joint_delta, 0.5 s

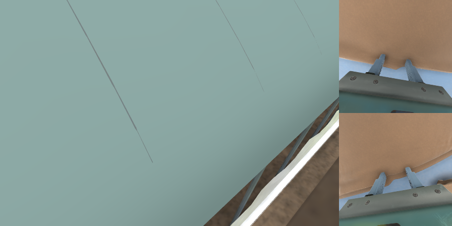R joints 91 -9 -96 62 98 -74 -20, 472 158 17, 0 21 -98, 100 -1 0, 55. L joints 93 66 -97 91 91 -86 -65, 476 394 17, 1 1 -100, -100 1 -1, 56. Torso joints 262. Base. Camera 1295 -661 1065, -57 49 -66, 64 77 2

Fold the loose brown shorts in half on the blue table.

R498500497503495504503492 L497498499496500500498492 B500500500
